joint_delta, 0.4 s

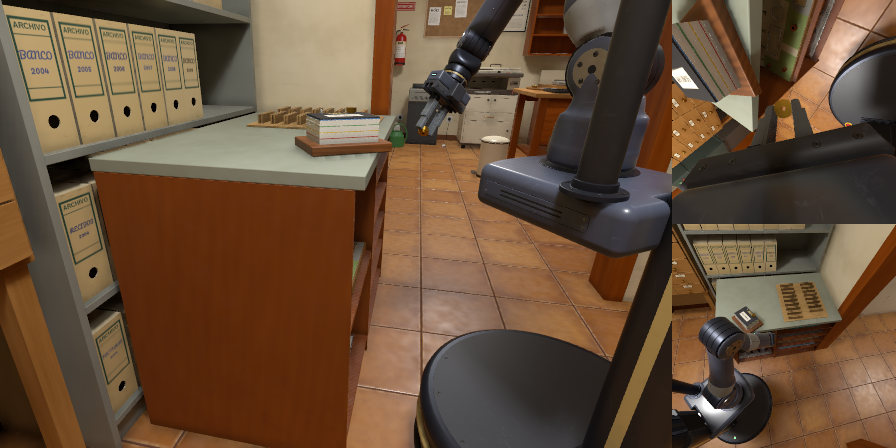R joints -4 29 114 48 50 -32, 374 152 836, -6 56 -82, -1 -83 -56, 23. Torso joints 415. Base. Camera -420 722 968, 85 -36 -38, -39 -92 1

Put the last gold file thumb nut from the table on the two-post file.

R441444461429491436477 B500500500
